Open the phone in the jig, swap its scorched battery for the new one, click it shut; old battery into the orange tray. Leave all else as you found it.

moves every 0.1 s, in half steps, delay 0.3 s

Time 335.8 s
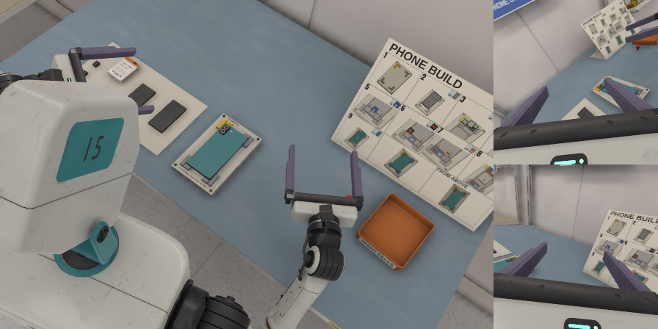C559 R565726396508507599600498492128e531782296 L463708426585531543535530411128e366751397

hold
B497500505
B491500518
R498498500 B483499535
L496498499 B475499550
R498498500 B470499560
B468498565
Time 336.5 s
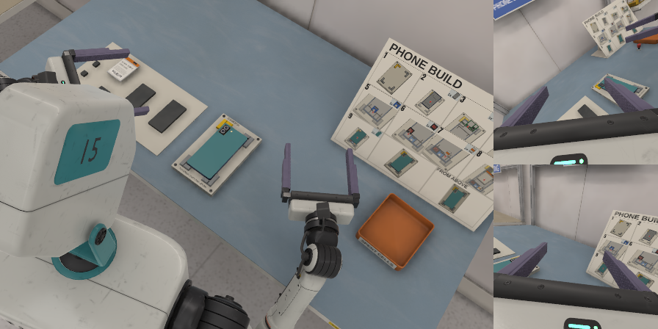C559 R558726399503507600600498497128e530782297 L455708423582531548540530413128e360751389

R498500502 L498500500 B468498564
B471498558
R500500500 B477499547
B485499532
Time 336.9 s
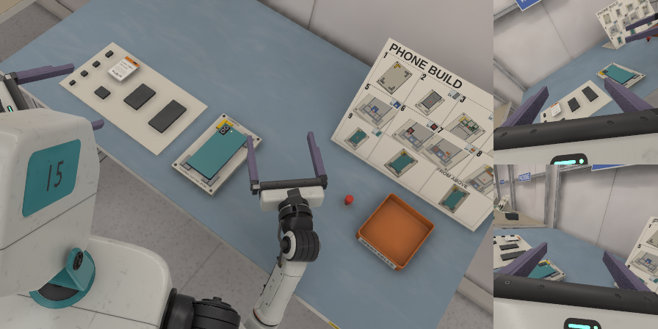C559 R534726405484507598599498516128e526782300 L428708409571531563555530422128e341751358

R504502501 L504502503 B493500515
R504502499 L505502503
hold
hold
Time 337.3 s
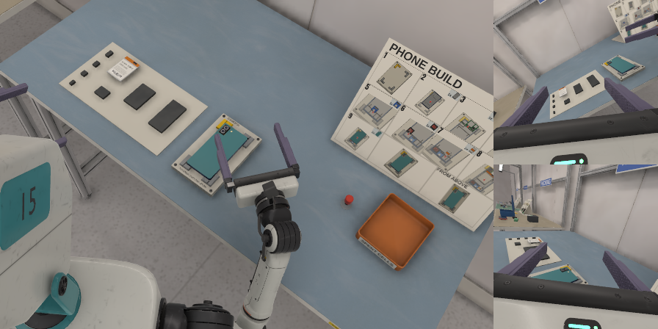C559 R521725406474507596596498526128e523782301 L415708399564531570563530429128e334751339

hold
R511508486 L509494496496504501500
R525518470502498498500 L523488488489508502500
R541530451505496497500 L541478480482512500500
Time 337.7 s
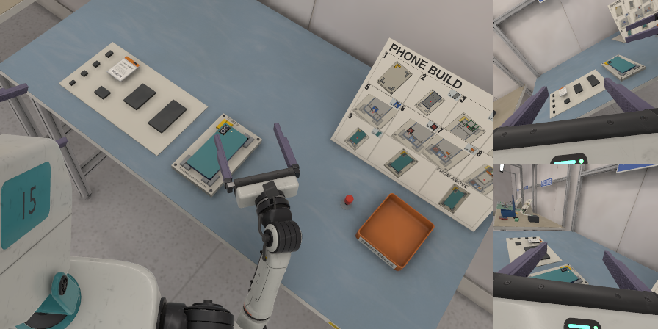C559 R521726406474507596596498526128e523782301 L416708400565531570563530428128e334751340

R554536436505496497500 L550470474477516501500
R563530425505498495500 L549464469472516504500
R569516425507502495500e485496437 L544462466470512506500
R572504429507506495500e491496455 L536466465470506508500
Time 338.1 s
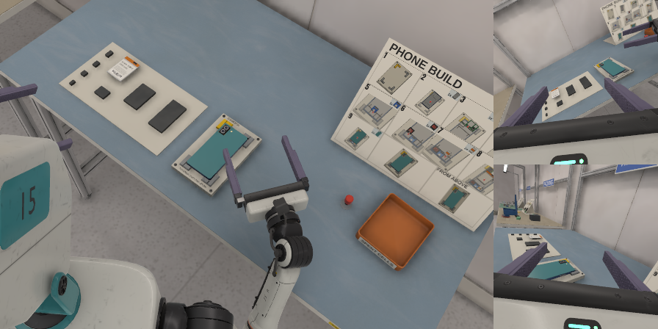C559 R530731396472505596596496528128e523783287 L424704396570540559556521420128e338741351

R575500436503506495492e507492465 L533474468474502509496e530418541
R576504451495504495500 L542490474480496508500e512422523
R574512467485502495480 L555510483484490507491e518446520
R573522483475500495500 L567532492491488504500
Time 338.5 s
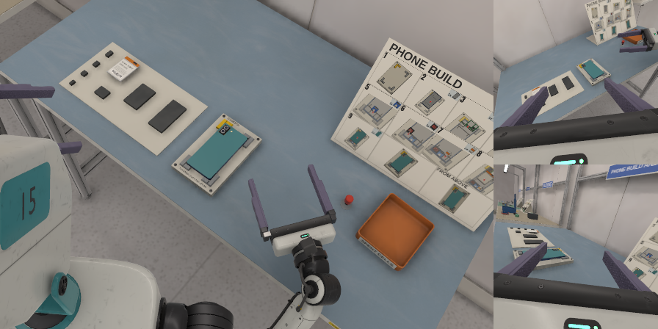C559 R545733380475502597596491525128e523782275 L432697389570555545551505414128e346723363

R573530493466498495489 L578546498495486503496
R572534497462498494500 L582552499498484502500
R572532497462498494489 L582552497498482502495
R572532497464498495500 L582550497498482502500
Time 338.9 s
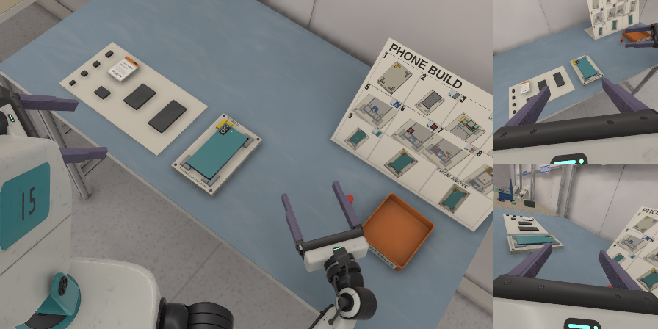C559 R561738375475520595596491527097e539774272 L447703387564562546558500419115e354715368

R570534496464498495489 L582550499500482502495
R571532494462498494500 L582552499500484502500
R569530494464498495495 L582552499498484502495
R552524495472500496500 L580550498498484502500
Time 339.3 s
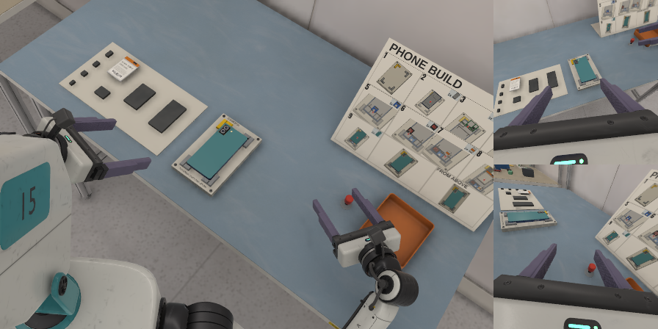C559 R577745375474546585595496532075e557760272 L465714386555564553569500428105e371714373

R536516495482500496500 L576546498498484502500
R519508498490500498500 L558536498498488500500e560496494
L539524500500492500500e533496497
L518512502
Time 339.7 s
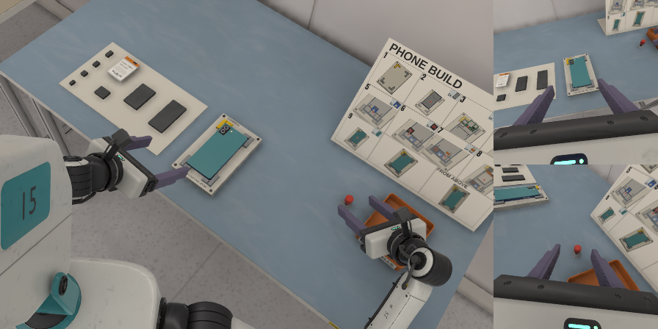C559 R589750374474563573594500534070e567748275 L483725386547566559578500437100e389714374

L504504499500500500497
L500500500498502500497
L500498500498500500497
hold
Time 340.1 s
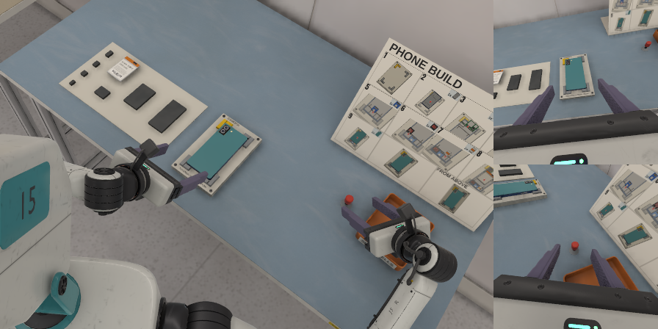C559 R590750374474565572594500534070e568747275 L488728386544566560580501440100e394713373

hold
hold
hold
R494510509500500500493
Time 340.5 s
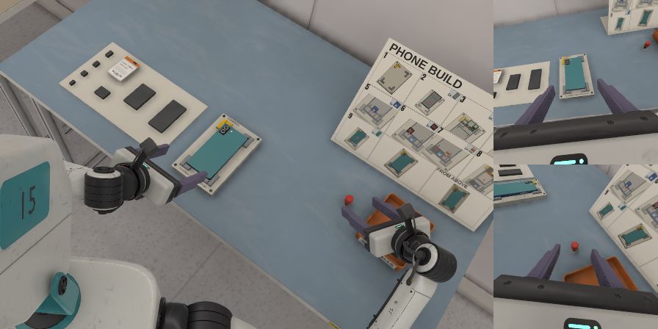C559 R590750374474565572594500533070e568747275 L488728386545567560580500440097e394713373

R490520518500500500480
R488526528
R487530532500500500470
R488530530
R490524527502500500496
R494516519
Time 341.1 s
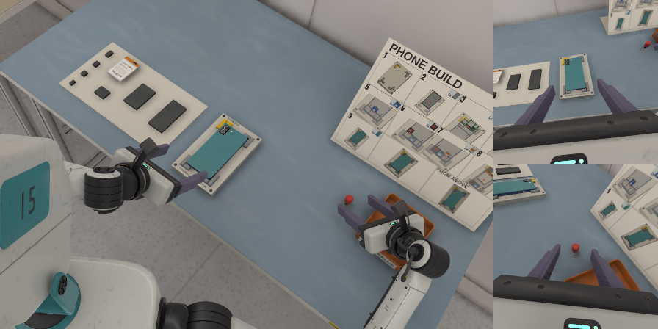C559 R587755378474565572594500534049e567748276 L488728386545567560580500440097e394713373

R496512511
hold
hold
hold
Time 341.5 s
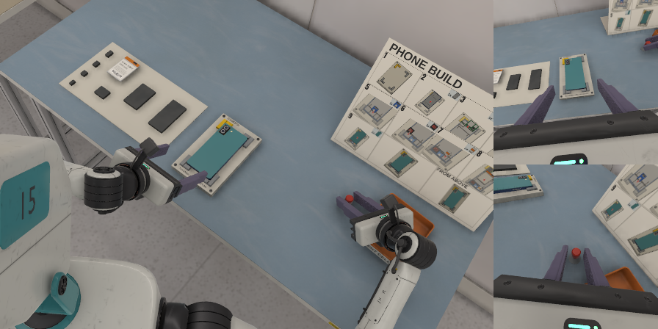C559 R585760383474564572594500534036e567749277 L488728386545567560580500440097e394713373

R500500500500502500464
hold
hold
hold
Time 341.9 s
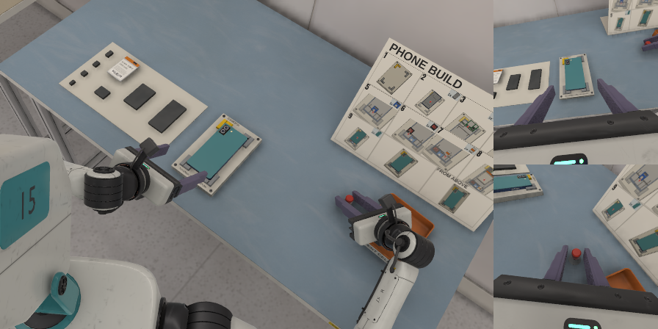C559 R585760384474564572594500533036e567749277 L488728386545567560580500440097e394713373

hold
hold
R500494500
R500484500
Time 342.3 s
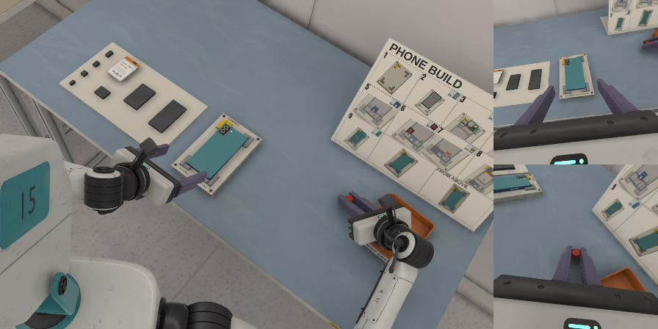C559 R585760384475564572594500533018e567749277 L488728386545567560580500440097e394713373

R500472500
R500462500
R500458500
R500462500
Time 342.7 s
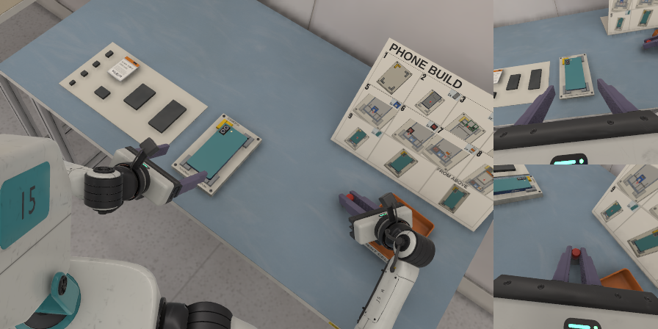C559 R585757384475564572594500533018e568748278 L488728386545567560580500440097e394713373

R500476502
R500490500
hold
hold
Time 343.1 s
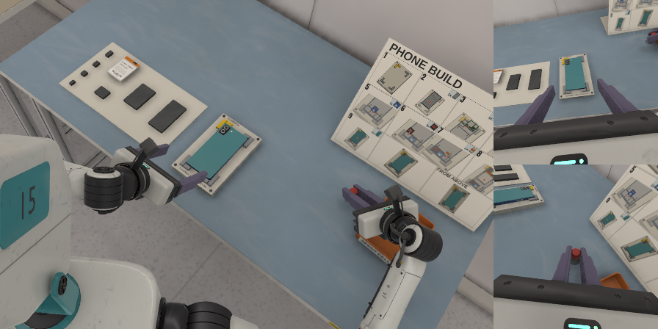C559 R585749384475564572594500533018e570744279 L488728386545567560580500440097e394713373

hold
R495486505500498500500 L508510512502500498500
R484474509500494500500 L519520526
R456480524498488500500 L531532547503502496500
R429496538500482500500 L541542560505502495500
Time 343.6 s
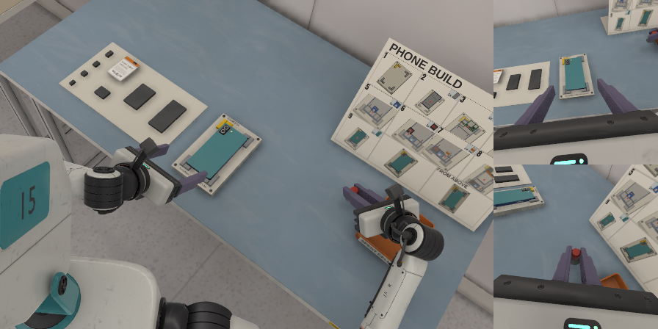C559 R585748384474564572594500533018e571744280 L488729387545566560580500440097e394714373

R417500546502478498500 L545548569507500495500
R415502545502478500500 L549548570507500495500
R415500545500478500500 L549550568505502495500
R415500545500478500500 L547550567505502495500
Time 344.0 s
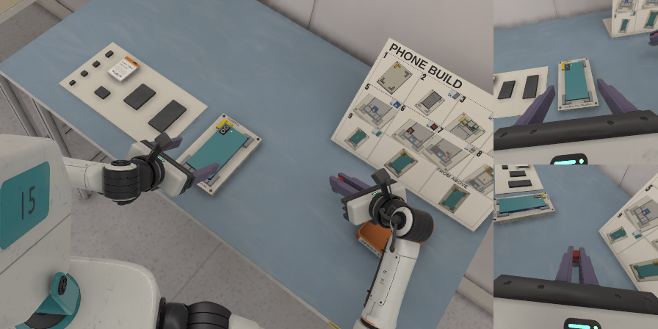C559 R571746391466565568589500545015e573739283 L496738399546563562580500440097e395718372

R415500545502478500500 L544548564508500493500
R415502544502478502500 L538544555507500495496
R429500538502480502500e513444533 L522536531503502496500
R445500529502486500500e504474538 L508524512
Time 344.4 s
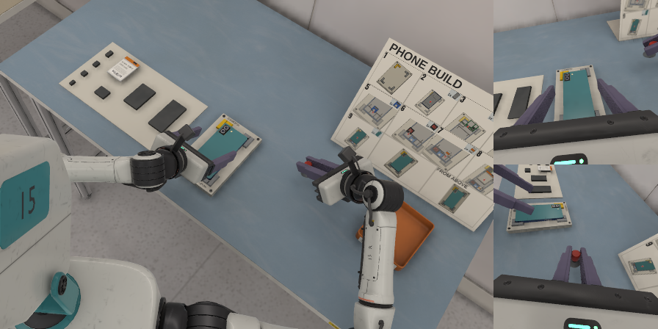C559 R553746401456566561581500559018e577729290 L507748414548559565580500440097e400723370

R451500527502488500500e493522545 L504520503
R440500532502484502500e480554565 L502518500
R424502541502480502500 L502516500500500500479
R415502545502478500500 L500512502
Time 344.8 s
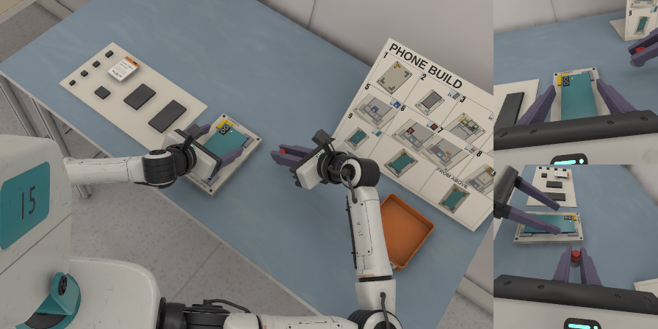C559 R539746408448565555573500568018e578724299 L510755418550557565579500439093e402727369

R415502544500478498500 L500506498500500500500
R422504543500480498500
R426506540500482500500
R449514528502488500500
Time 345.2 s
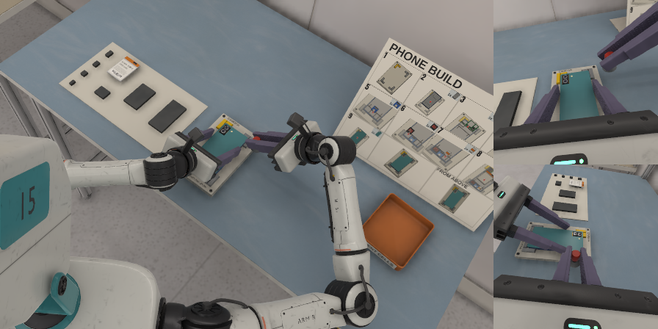C559 R521747417439565546561500580018e571734318 L510756419550557566580500439075e402728369

R477524514502494500500
R495526503 L498510500
R500524500 L500514500
R502518500 L500520500
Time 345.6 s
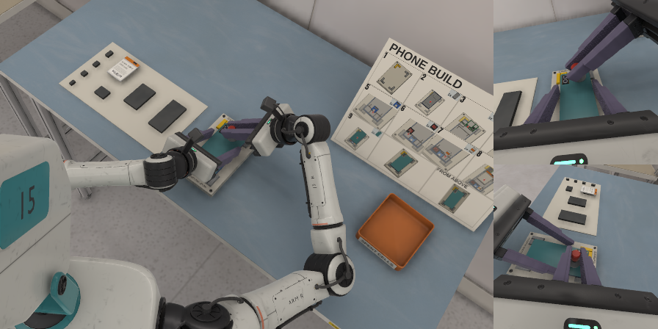C559 R510750423435565540552500585018e564737328 L510756419550557566580500439075e402728369

R502518500 L500526500
R502518500 L498526500
L498524500495500503506
hold
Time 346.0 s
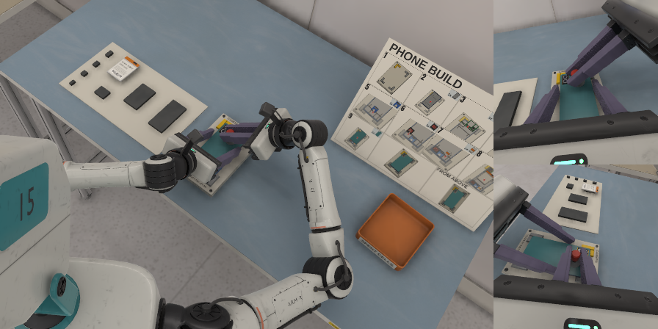C559 R510753423435564541552499585018e564739327 L510757419550555566580500439076e402729369

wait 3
R502508500
R500500500
R500496500
R500494500
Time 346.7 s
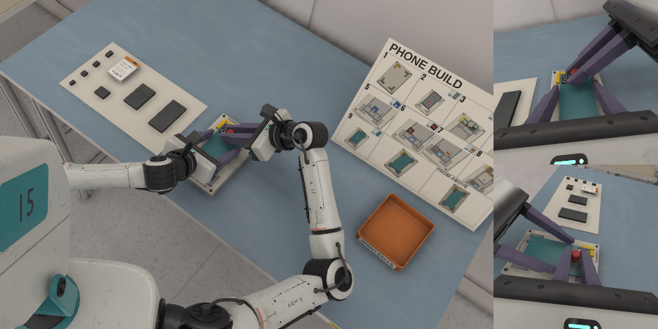C559 R510753423434563541552499585018e565739327 L510757419550555566580500439075e402729369

R502494500
R502496502
R502496502
R500496502
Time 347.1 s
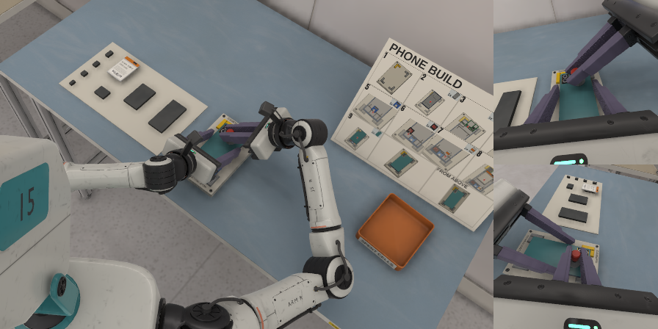C559 R510752423435565540552500585018e565738327 L510757419550555566580500439075e402729369

R502496502
R502496502
R502496500
R500494500
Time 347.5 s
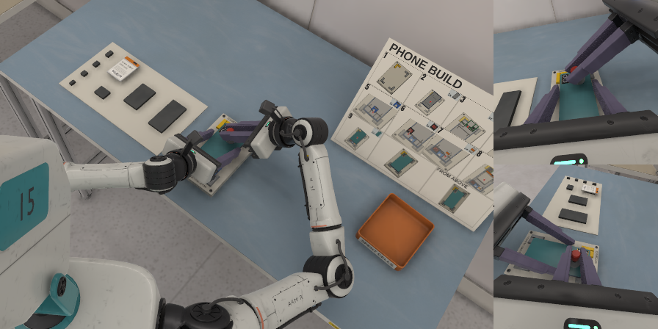C559 R510751423435565540552500585018e565737328 L510757419550555566580500439075e402729369

R502490502
R502490502
hold
hold
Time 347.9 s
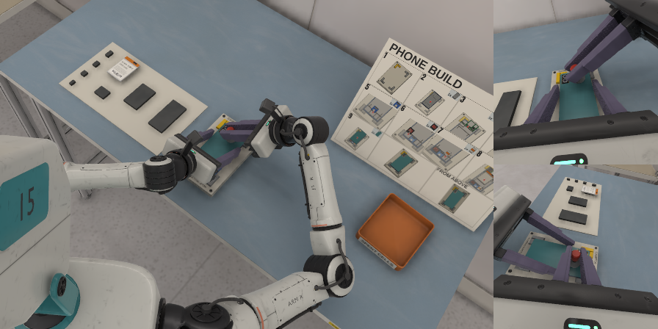C559 R510749422435565540552499585018e565737328 L510757419550555566580500439075e402729369

hold
hold
hold
R503504505
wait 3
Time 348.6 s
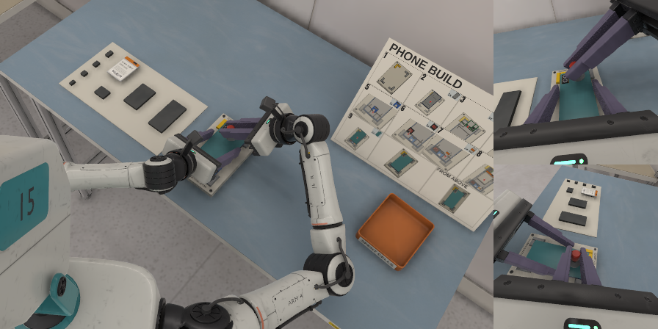C559 R510748423435565540552499585018e565736328 L510757419550555566580500439075e402729369

L500514500495500503513
R502504502 L500506500
R502506502 L500502500
R500506500 L500500500498500502497
R500506500
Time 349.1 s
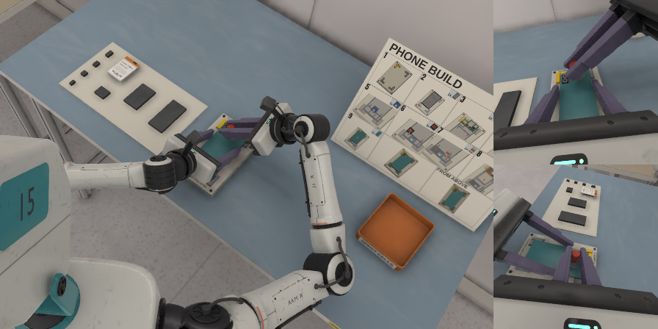C559 R510748423435565540552500585018e564737329 L510757419550556566580500439075e402729369

R500506500
R500508500
R500508500
R500508500
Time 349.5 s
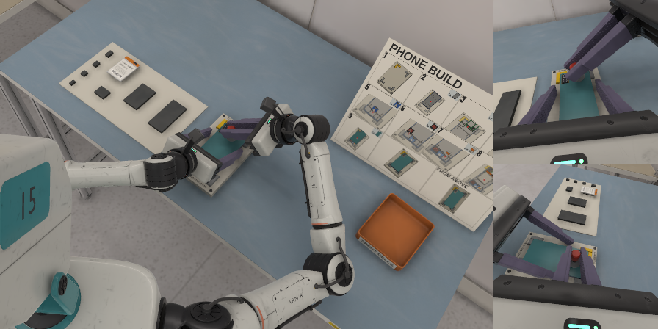C559 R510750423435565540552500585018e564737328 L510757419550557565580500439078e402728369

R500510500
R500512500 L500506500
R500512500 L500510500
R500514500 L500516500
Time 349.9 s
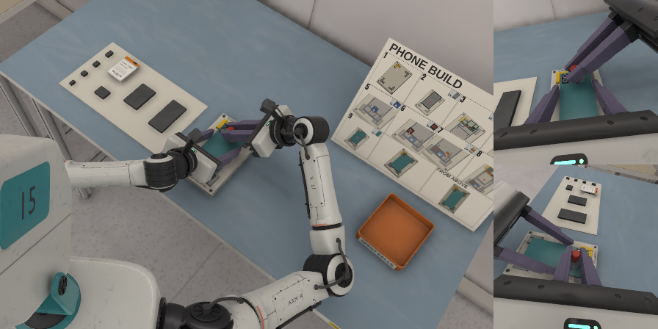C559 R510751423435565540552500585018e564738328 L510757419550557565579500439075e402728369

R502516500 L500522500
R502516500
hold
hold
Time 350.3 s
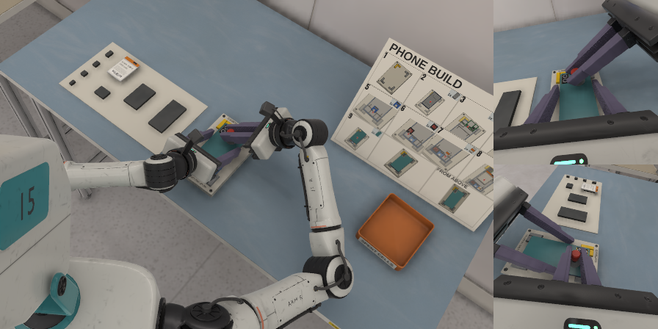C559 R510753423435564541553499585018e564738327 L510757419550556566580500439075e402729369

R502510502
R502504502
R502502500
R502498500
hold
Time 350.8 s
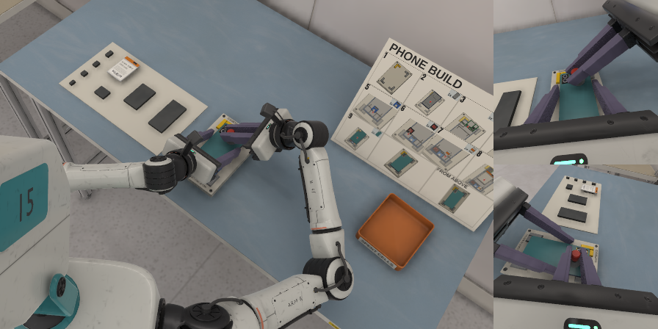C559 R510753423435564541552499585018e564738327 L510757419550555566580500439075e402729369

R500498502
R500498502
R502498502
R502498502
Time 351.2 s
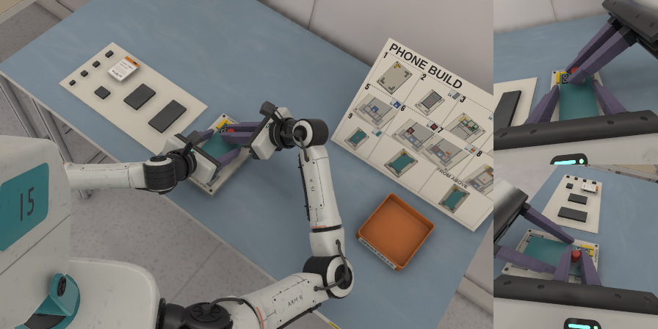C559 R510753423435565540552499585018e564738327 L510757419550555566580500439075e402729369

hold
R502500502
R502498502
hold
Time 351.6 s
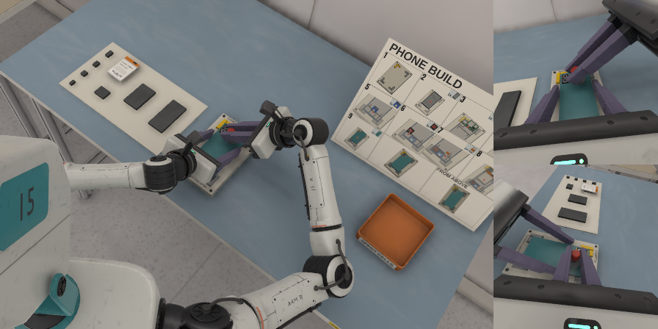C559 R510752423435565540552500585018e564738328 L510757419550555566580500439075e402729369

R500500502
R500498502
R502496500
R502496500
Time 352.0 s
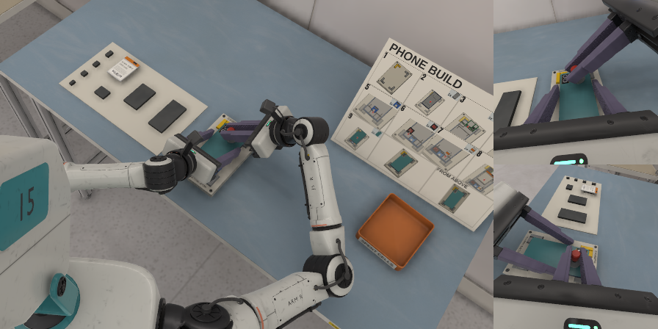C559 R510751423435565540552500585018e564737328 L510757419550555566580500439075e402729369

R502494502
R502492502
R502492502
hold
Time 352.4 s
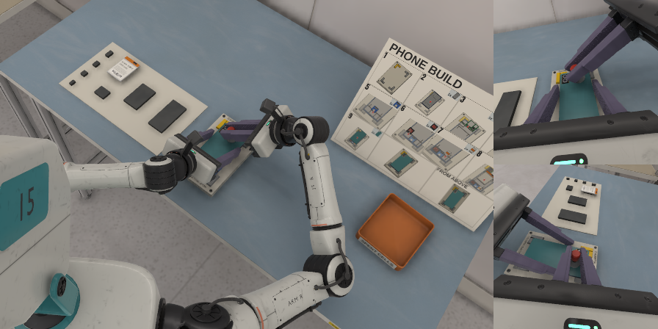C559 R510750423435565540552499585018e565737328 L510757419550555566580500439075e402729369

hold
hold
R498506502503494507500
R495512503507490514500
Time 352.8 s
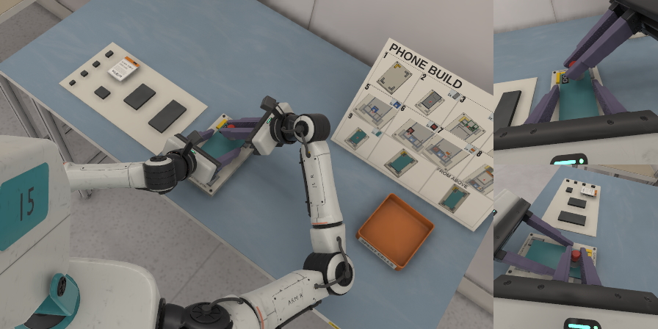C559 R510748423435565540552500585018e564736329 L510757419550555566580500439075e402729369

R495516503509490516500
R497516504507492514500
R500516502
R500518502
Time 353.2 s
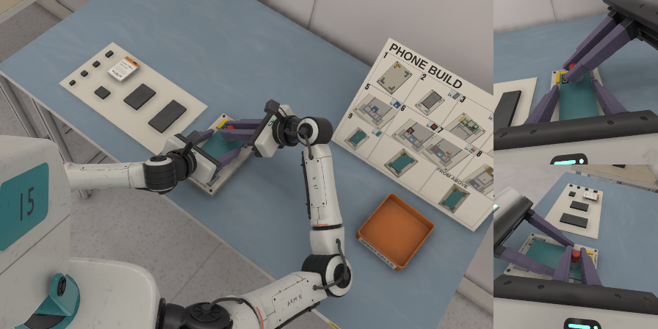C559 R509750423428558539548500588018e564739328 L510757419550555566580500439075e402729369

R500518502
R500518502
L500522500
hold
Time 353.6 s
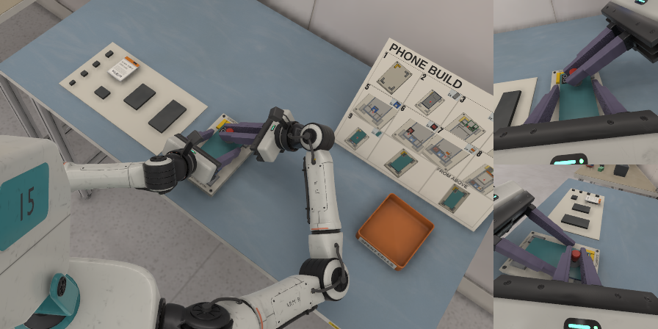C559 R509753423426554539546500589018e563741327 L510757419550555566580500439075e402729369

hold
R502508502
R502502502
R502498502
R502494502
hold
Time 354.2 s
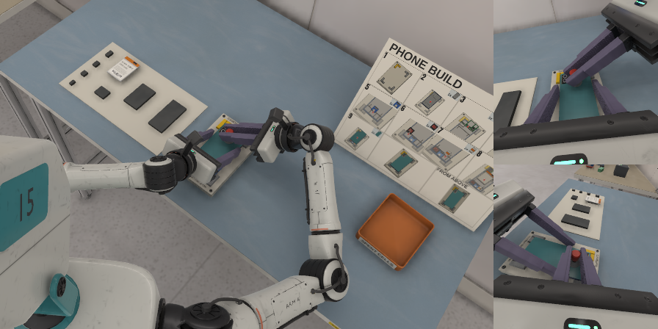C559 R509753423426555539546500589018e563741327 L510757419550555567580500439075e402729369

R502490500
R500496500
hold
R502498502
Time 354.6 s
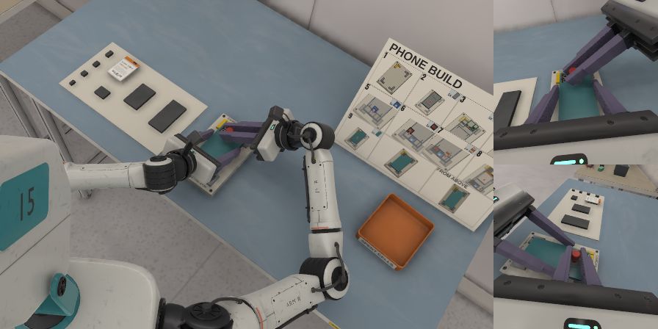C559 R509752423426555539546500589018e563741327 L510757419550555566580500439076e402729369

R502496502
R502494502
R500494500
R502492500
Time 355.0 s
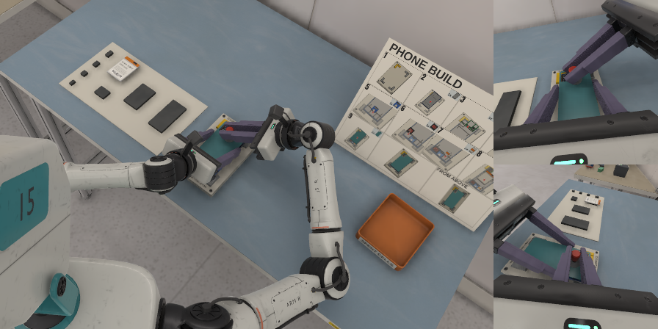C559 R509750423426555539546500589018e563740327 L510757419550555566580500439075e402729369

R502492502
R502496502
hold
hold
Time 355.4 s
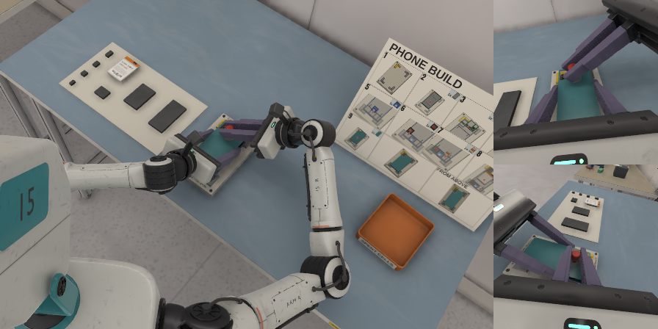C559 R509748423426555538546500589018e563740328 L510757419550555566580500439076e402729369

L500514500
L500508500495500503525
L500504500
L500502500
L500498500
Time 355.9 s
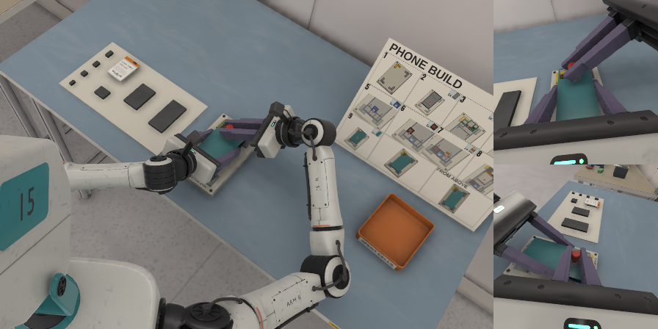C559 R509748423426555538546500589018e563739328 L510757419550556566580500439076e402729369

L498494498
R500500500 L493488492
L489480485
L478466471
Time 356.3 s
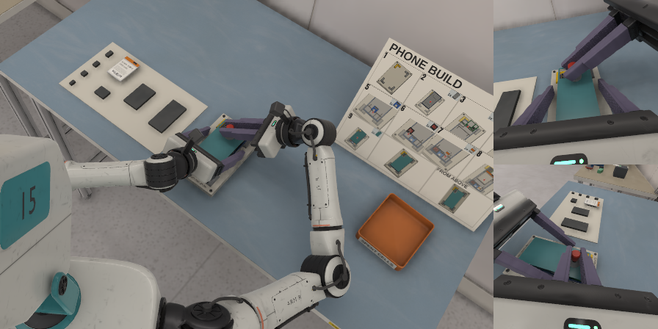C559 R509748424426555539546500589018e563739328 L510757418550557565580500439101e402728369

R498500502 L466452458
R488500508 L453446449
R474500519 L442448447498500502500
R452502533 L426458452495502503500
